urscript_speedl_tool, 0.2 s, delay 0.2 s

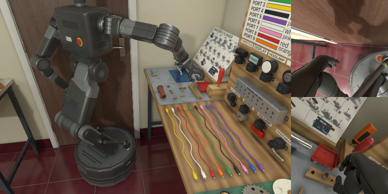R 326 575 1086, 8 100 1, 100 -8 1, 5, tips 17 32 106, 18 61 108, 7 43 74, -10 41 66, -21 39 60. L -603 952 1264, 38 83 -41, 71 -54 -45, 96, tips 15 12 123, 21 -106 124, 4 -106 125, -13 -107 122, -28 -104 102. Base. Camera 1484, 0 54 84, 100 0 0

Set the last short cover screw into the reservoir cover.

speedl(in_tool([-0.102, 0.017, 0.034, 0.00, 0.00, 0.00]), a=5) # right
rq_move(241) # right
set_thumb([0.000, 0.000, 0.000]) # right
set_index([0.000, 0.000, 0.000]) # right
set_middle([0.000, 0.000, 0.000]) # right
set_ring([0.000, 0.000, 0.000]) # right
set_little([0.000, 0.000, 0.000]) # right
speedl(in_tool([0.000, 0.000, 0.000, 0.00, 0.00, 0.00]), a=5) # left
rq_move(0) # left
set_thumb([0.000, 0.000, 0.000]) # left
set_index([0.000, 0.000, 0.000]) # left
set_middle([0.000, 0.000, 0.000]) # left
set_ring([0.000, 0.000, 0.000]) # left
set_little([0.000, 0.000, 0.000]) # left
set_base([0.000, 0.000, 0.00])
